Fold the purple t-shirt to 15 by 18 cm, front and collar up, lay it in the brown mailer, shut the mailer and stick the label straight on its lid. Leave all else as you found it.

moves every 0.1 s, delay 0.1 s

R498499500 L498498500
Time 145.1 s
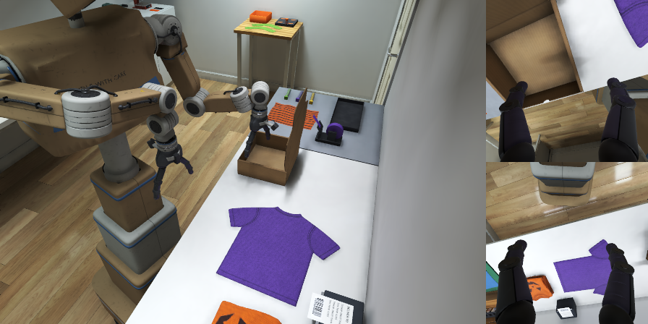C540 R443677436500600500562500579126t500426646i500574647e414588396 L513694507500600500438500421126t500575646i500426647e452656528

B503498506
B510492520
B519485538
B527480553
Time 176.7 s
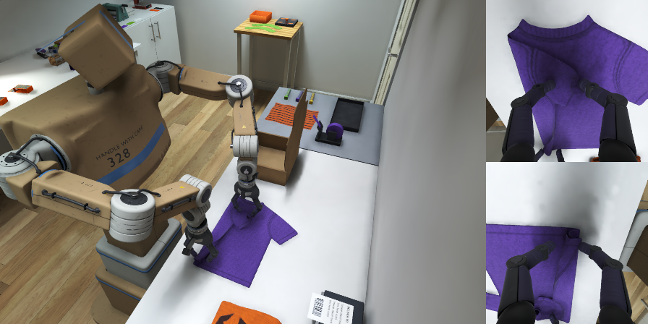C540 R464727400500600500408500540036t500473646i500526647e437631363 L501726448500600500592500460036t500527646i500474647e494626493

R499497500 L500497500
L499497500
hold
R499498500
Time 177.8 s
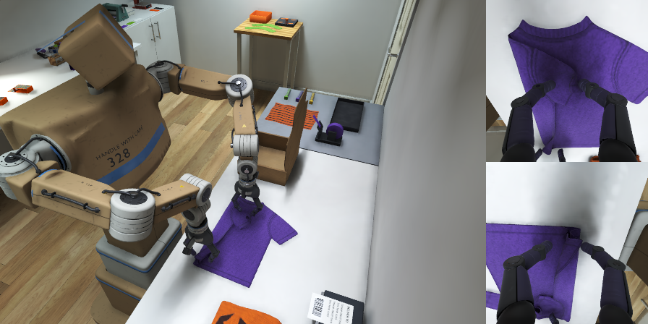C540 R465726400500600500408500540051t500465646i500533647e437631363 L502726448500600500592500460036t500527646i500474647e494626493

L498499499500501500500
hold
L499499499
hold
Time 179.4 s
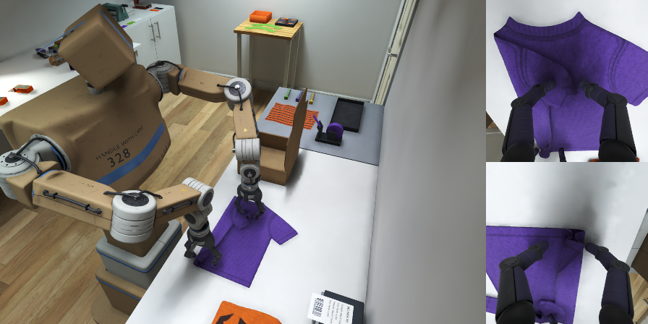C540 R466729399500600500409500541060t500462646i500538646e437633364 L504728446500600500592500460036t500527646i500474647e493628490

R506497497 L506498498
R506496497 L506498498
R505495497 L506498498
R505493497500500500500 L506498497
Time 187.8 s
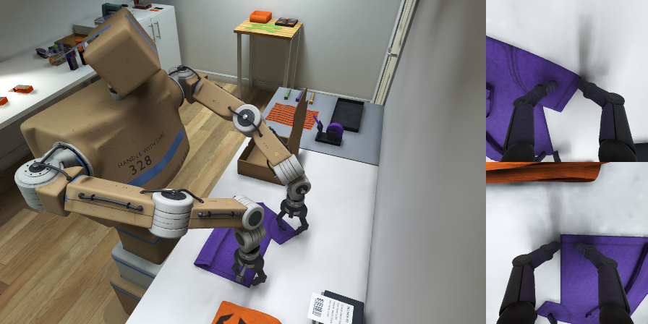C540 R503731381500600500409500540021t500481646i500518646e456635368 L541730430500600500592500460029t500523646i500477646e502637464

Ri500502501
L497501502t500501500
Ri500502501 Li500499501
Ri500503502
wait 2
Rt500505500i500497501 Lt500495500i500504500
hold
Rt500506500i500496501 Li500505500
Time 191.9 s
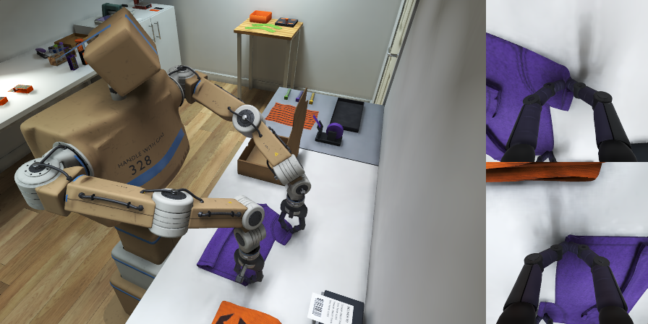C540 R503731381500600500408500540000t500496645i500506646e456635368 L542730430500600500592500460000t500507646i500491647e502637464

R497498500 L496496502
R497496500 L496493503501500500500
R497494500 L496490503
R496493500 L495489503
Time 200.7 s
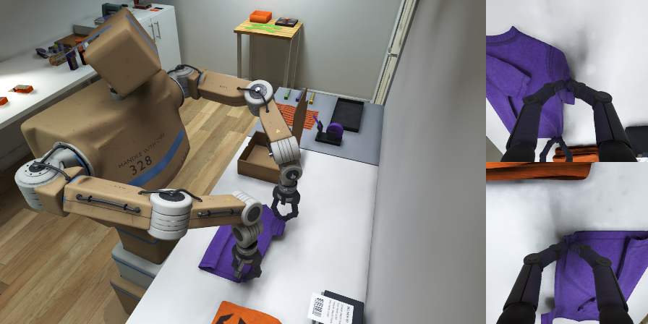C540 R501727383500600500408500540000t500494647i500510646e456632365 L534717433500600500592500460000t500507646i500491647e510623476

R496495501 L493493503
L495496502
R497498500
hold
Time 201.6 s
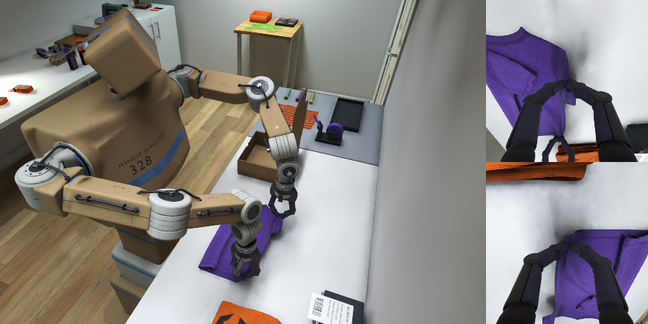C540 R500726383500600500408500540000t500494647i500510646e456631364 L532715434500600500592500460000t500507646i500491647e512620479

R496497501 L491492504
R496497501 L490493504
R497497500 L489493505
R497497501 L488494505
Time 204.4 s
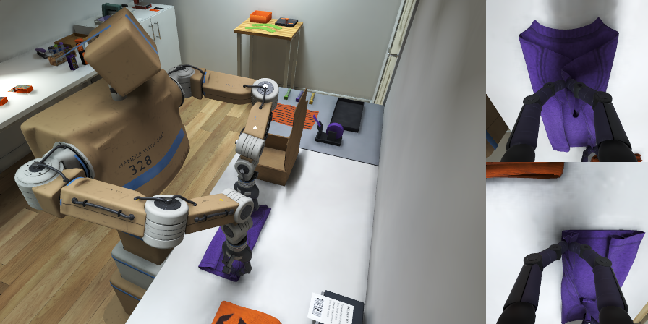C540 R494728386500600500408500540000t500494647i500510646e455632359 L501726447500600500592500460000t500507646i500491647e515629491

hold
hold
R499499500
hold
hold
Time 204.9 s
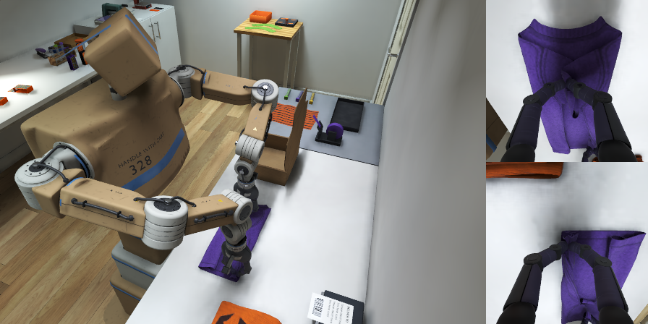C540 R494728386500600500408500540000t500494647i500510646e455632359 L501727447500600500592500460000t500507646i500491647e515629491

hold
hold
L499498499
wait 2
L499499500
hold
Rt500521487i500469482 Lt500480488i500530482
R498498500t500503495i500488493 L498499501t500496495i500512492
Rt500482499i500512499 Lt500514499i500490499
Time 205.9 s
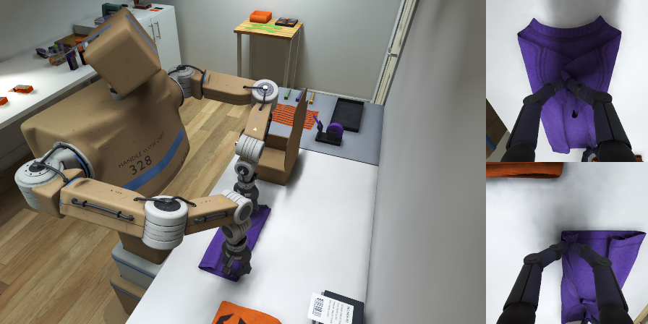C540 R494728386500600500408500540000t500494647i500510646e455632359 L501727447500600500592500460000t500507646i500491647e515629490

R497498500t500480500i500521501 L497498501t500521500i500481500
R497498501t500475501i500526502 L497498500t500522501i500477502
R497497501501500501500t500487500i500515501 L497498500t500511501i500486501
L497499500
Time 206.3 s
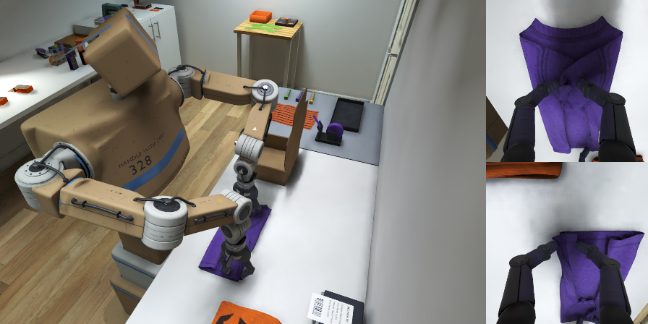C540 R493728386500600500408501540035t500474646i500526647e455632359 L500726447500600500592500460033t500526646i500477646e515629491

R498497500 L497499501t500499500i500499500
R498497500t500501500i500499500 L497498501
R498497500 L497498501t500499500i500501500
R497497500 L497498501
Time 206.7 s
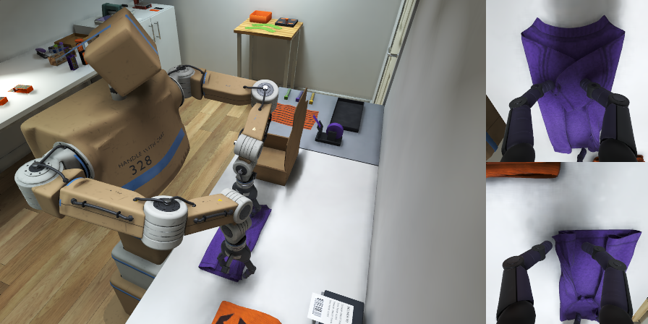C540 R493727387500600501408499540047t500468646i500532646e455632358 L500726447500600500592500460041t500529646i500471646e515629491

L497497501
R498497500
L498497500
R498497500
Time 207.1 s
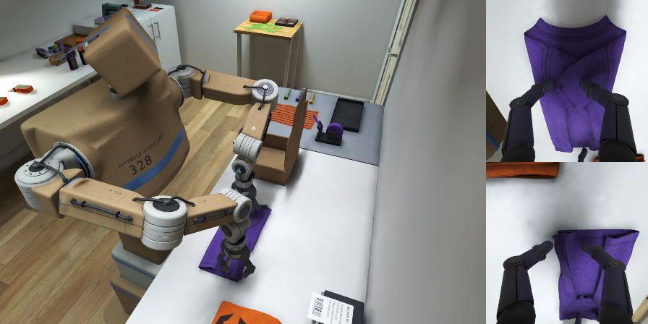C540 R493727387500600501408499540045t500469646i500531646e455631358 L499726448500600499592500460040t500529646i500472646e515629491

L498497500
hold
R499498500
hold
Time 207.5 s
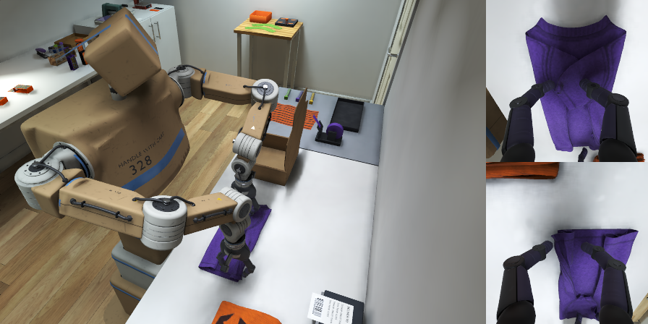C540 R492726387499600501408499540045t500469646i500531646e455631358 L499725448500600499592500460040t500529646i500472646e515629491

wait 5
R499499500
hold
hold
hold
hold
Re501494503
Re502488505
R500498500
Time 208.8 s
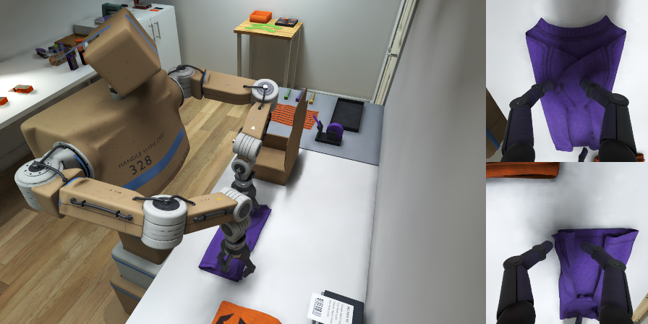C540 R493726387499600501409499540045t500469646i500531646e455630358 L499725448500600500592500460040t500529646i500472646e515629491

R500498500500500501500
R501499499501500502500
R501499500502500503500
R501499500501500503500
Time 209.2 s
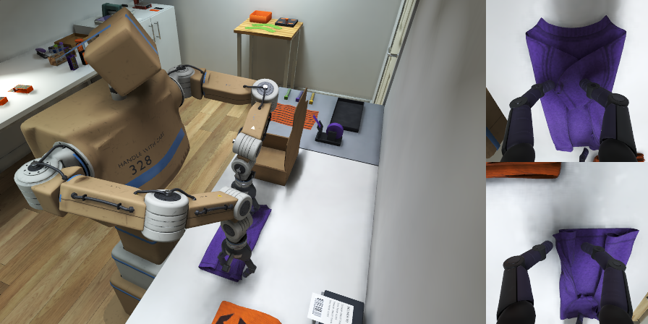C540 R493726387498600501409498540045t500469646i500531646e456628360 L499725448500600500592500460040t500529646i500472646e515629491

R501499499501500503500
R500499499501500504500
R500499499501500504500
R500500500501500504500
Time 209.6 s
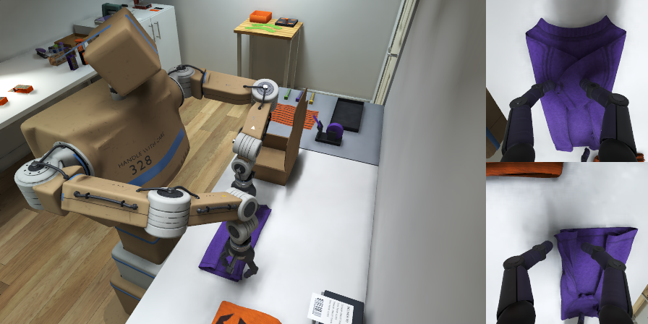C540 R494726386493600503409492540045t500469646i500531646e456629364 L499725448500600500592500460040t500529646i500472646e515629491

R500501499502500503500
R499502499502500503500
R498504500501500504500
R498504500501500504500
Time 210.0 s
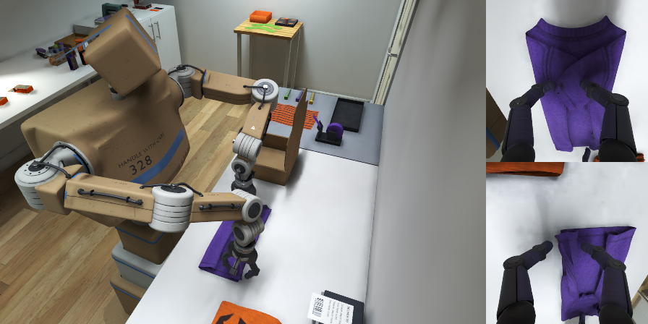C540 R495727386487599505409486540045t500469646i500531646e457631368 L499725448500600500592500460040t500529646i500472646e515629491

R499502500501500503500
R497500500501500502500
R494499502
R491498502
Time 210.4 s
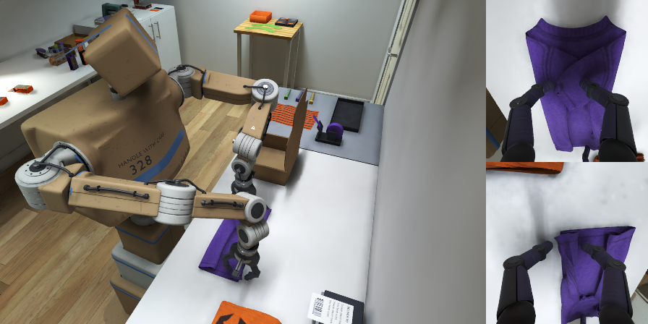C540 R495729387482598507410481540045t500469646i500531646e457634375 L499725448500600499592500460040t500529646i500472646e515629491

R490497502
R490497502
R491496502
R491494502
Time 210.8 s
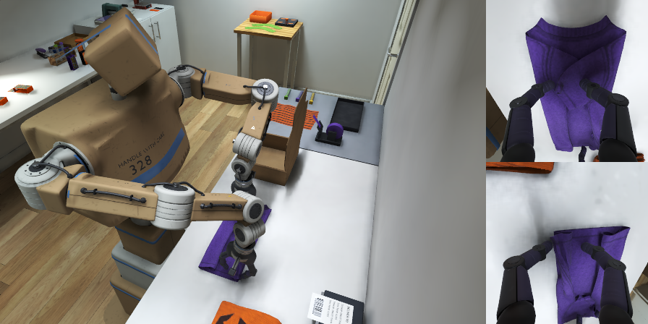C540 R492729388482598507410481540045t500469646i500531646e457633370 L499725448500600499592500460040t500529646i500472646e515629491

R491493503
R491493502
R490493503
R490493503
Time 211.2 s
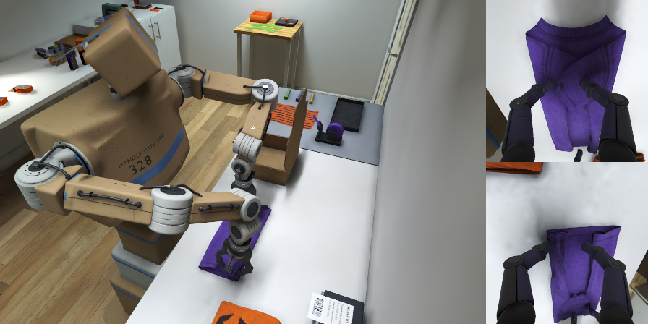C540 R489726389483598507410481540045t500469646i500531646e457631366 L499725448500600499592500460040t500529646i500472646e515629491

R489494504
R489495503
R490496503
R491498503
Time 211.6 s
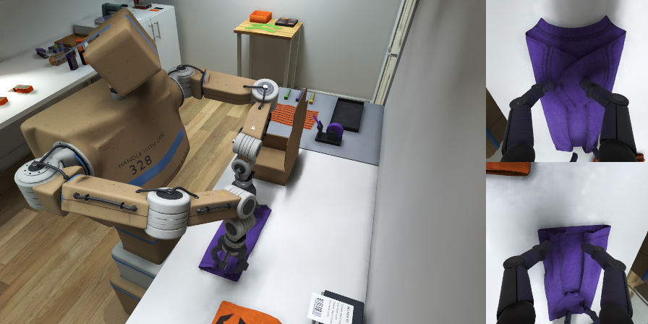C540 R485725390483598507410481540045t500469646i500531646e456629362 L499725448500600499592500460040t500529646i500472646e515629491

R491499503
R491499503
R491499503
R491500503
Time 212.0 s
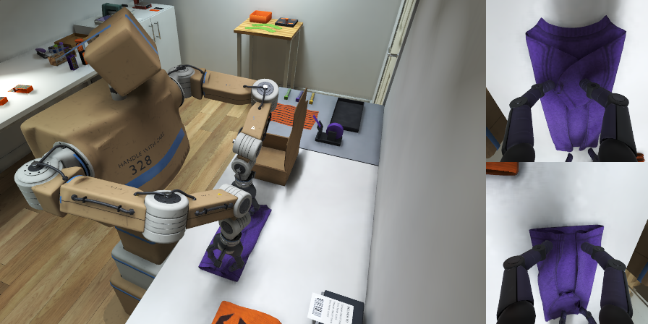C540 R482724392483598507410481540045t500469646i500531646e456629360 L499725448500600500592500460040t500529646i500472646e515629491

R492500502
R493500502
R493501502
hold
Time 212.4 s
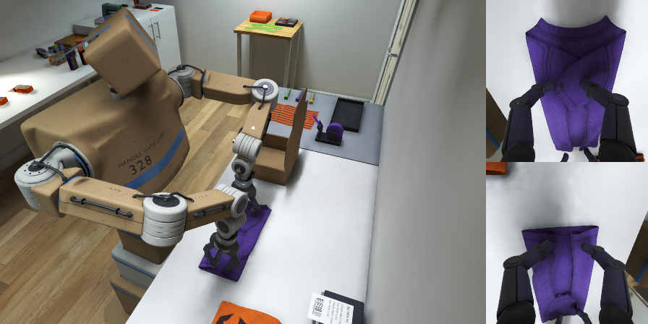C540 R479725393482598507410481540045t500469646i500531646e455629358 L499725448500600500592500460040t500529646i500472646e515629491

hold
R498499500
Lt500496500i500504500
R498497499500500499500 L499497501500503499500t500495499i500507499
R497494499 L500496502501506499500t500497500i500503500
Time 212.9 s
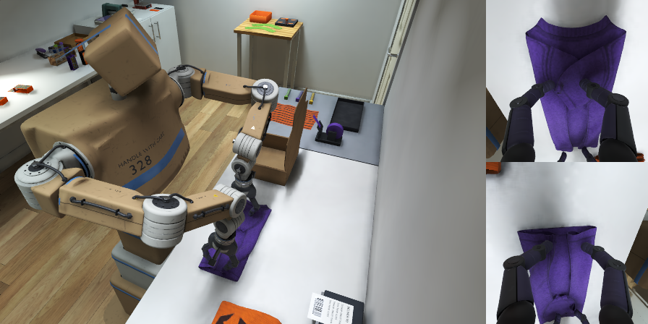C540 R478725393482598507410481540045t500469646i500531646e455630358 L499725448500600500592500460038t500528646i500473646e515629491

R497492498500500498500 L501495503501508500500t500494499i500509498e500492498
R497492498 L501494502500509500500t500500501i500500501e501491502
R497491497499500498500 L501493502500511500500t500495499i500508498
R496490497 L501493503500511500500t500502500i500497501
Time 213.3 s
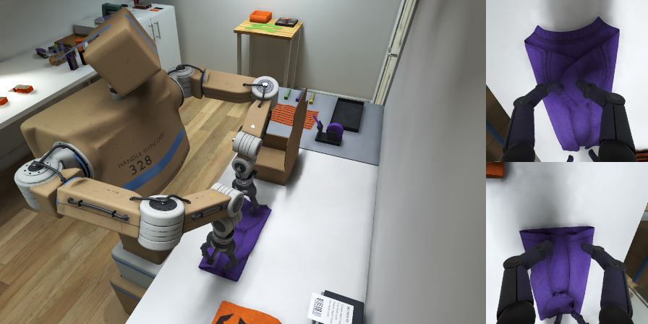C540 R478723392484599507410483540045t500469646i500531646e454628355 L499724449500600500587500450025t500522645i500480645e515626491

R496490496499500498500 L501494503500512500500t500502500i500497501
R496490496 L501494503500513500500t500503501
R496489495500500498500 L502495504500513500500
R495488495500500498500 L502495504500514500500
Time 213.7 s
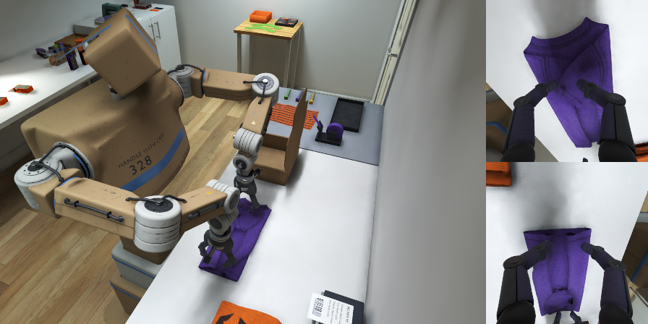C540 R477719391487599505409486540045t500469646i500531646e453626352 L500722450500600500577500436029t500524646i500478646e516624492

R494489494499500498500e497488493 L502496504500515500500
R494489494499499498500e497484495 L502497503500516500500
R494488493499500498500 L502499504500517499500
R493487492499500498500 L503499504500518499500
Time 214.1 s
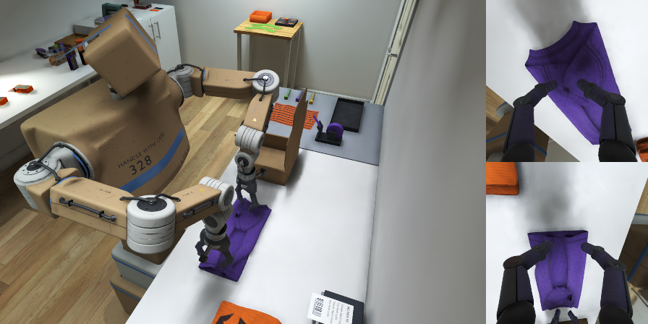C540 R475715388490599504409489540045t500469646i500531646e452621349 L502721451500600500561500421030t500524646i500477647e516622494

R493487491 L503498504500518500500
R493488490499500499500 L503499504501519500500
R493488490499500498500 L502499504501519500500
R493488489 L502499504500519500500
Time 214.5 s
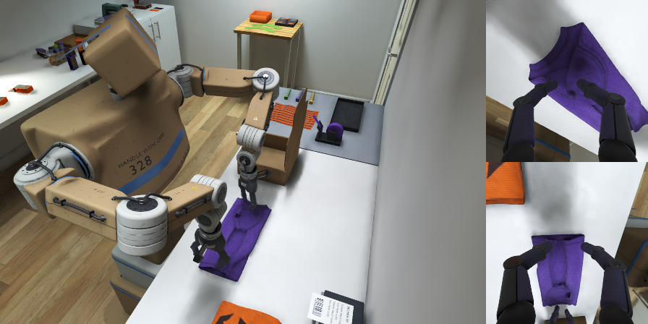C540 R473710385493600503409492540045t500469646i500531646e449617344 L503721453500600500538500407030t500524646i500477647e516621495

R493488488500500498500 L502499505500518500500
R493488488 L503500504500518500500
R493488488499500499500 L503499504500518500500
R492489488499500499500e492488492 L503499504500517500500
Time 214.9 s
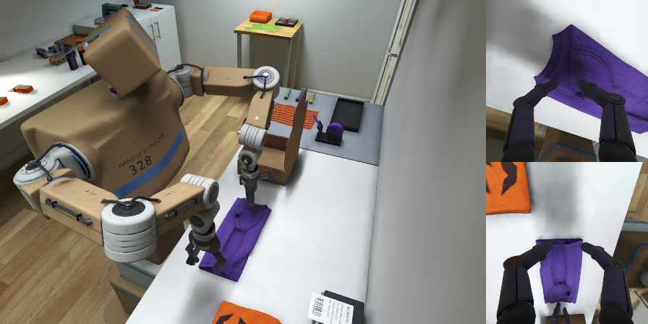C540 R471706380496600503408495540045t500469646i500531646e445613339 L505721455500600501512500401030t500524646i500477647e516620496

R492489488499500498500e491483493 L502500504500516500500
R492490488e490486491 L502500503500515500500
R493490488499500499500e490490490 L502500503500515500500
R494491488499500499500 L502501504500514500500
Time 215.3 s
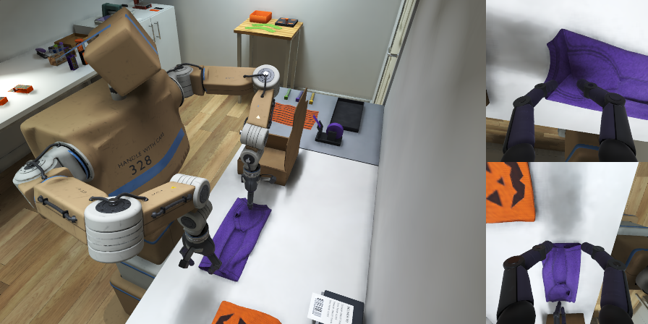C540 R468702375498600502408497540045t500469646i500531646e441607335 L506722456500600500488501401030t500524646i500477647e516619498

R494491489 L502501504500513500500
R494492490500500499500 L501500503500511500500
R494493491500500499500 L501500502500511500500e500497499
R494494492499500499500 L501500502500509500500
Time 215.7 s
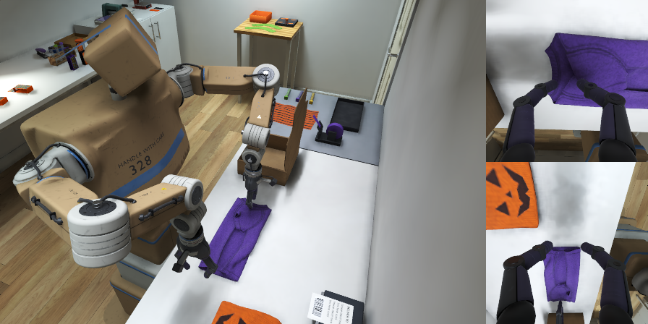C540 R466698370499600501408499540045t500469646i500531646e437605331 L507722458500600501469501405030t500524646i500477647e516619499

R496495495 L500500501500506499500
R498497498 L499499501
hold
hold
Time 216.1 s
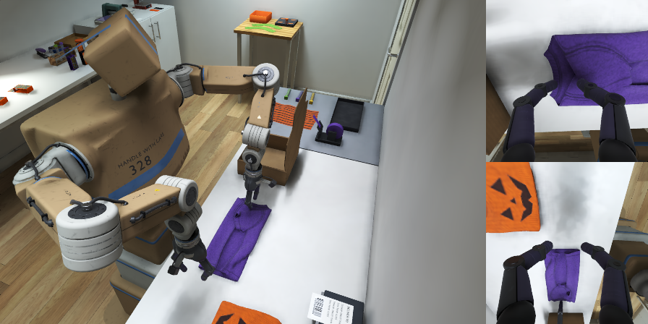C540 R465697367500600500408500540045t500469646i500531646e435604329 L508723458501600501460501408030t500524646i500477647e516618498

L499502501499500501500t500499500i500501500
L499506502498500501500e502511507
L499510503497500501500e502516510
L499511503497500501500e501517511
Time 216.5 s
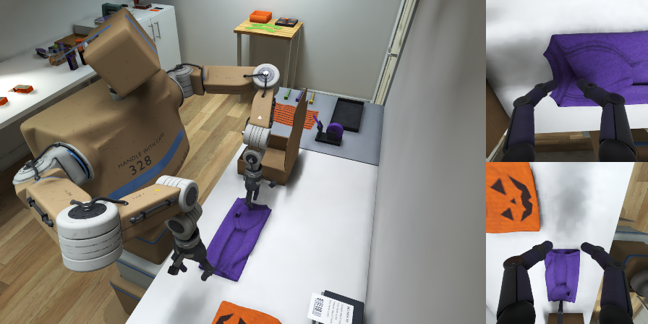C540 R465697367500600500408500540045t500469646i500531646e435604329 L508724458500600499460499408029t500524646i500478647e517620500

L499509503497500501500
L499507502497500501500
L499505501
hold
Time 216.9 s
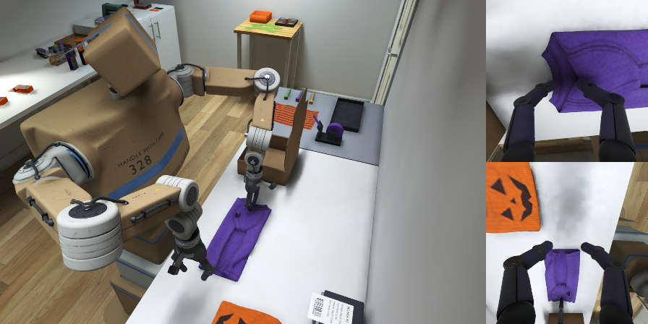C540 R465697367500600500408500540045t500469646i500531646e435604329 L508729459498600495461495408029t500523646i500478647e517625504

L499499501
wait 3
L499499500
L499500500
L499501500
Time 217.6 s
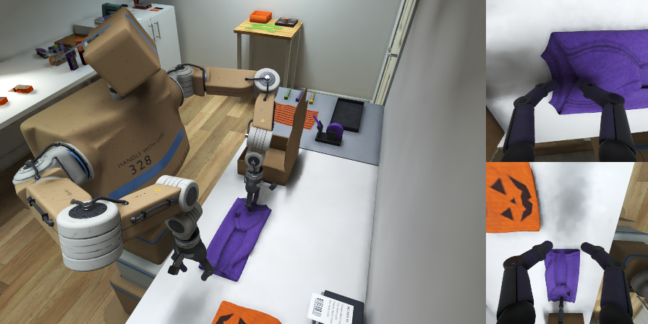C540 R465697367500600500408500540045t500469646i500531646e435604329 L508729459498600495461494408029t500523646i500478647e517626505

L499501500
L499501500
L499501500
Li500499500
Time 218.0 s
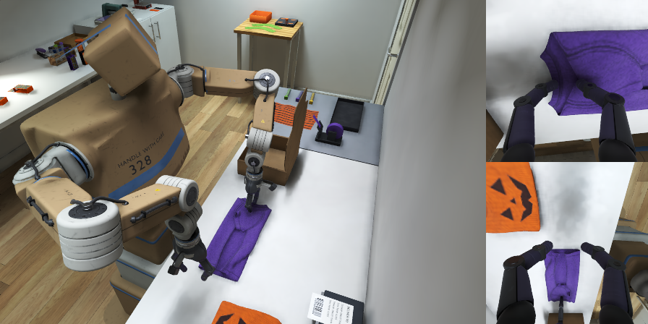C540 R465697367500600500408500540045t500469646i500531646e435604329 L508730459498600495461494408028t500523646i500478647e517626504

L499501501
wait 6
Lt500497501i500502501
Lt500496500i500504500
Lt500495500
L499501501t500494500i500505500
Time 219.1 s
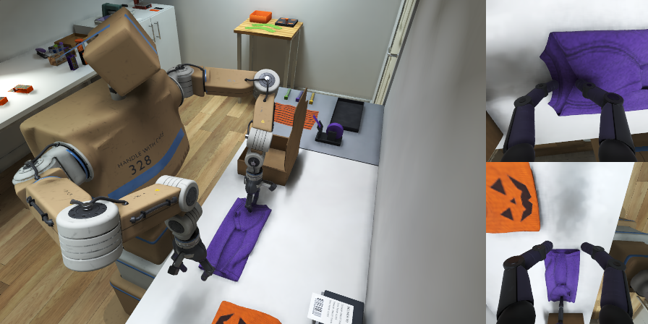C540 R465697367500600500408500540045t500469646i500531646e435604329 L508730459498600494460494408025t500521646i500479647e517626505

Li500505500
Lt500495500
Lt500495500i500505500
Lt500495500i500505500
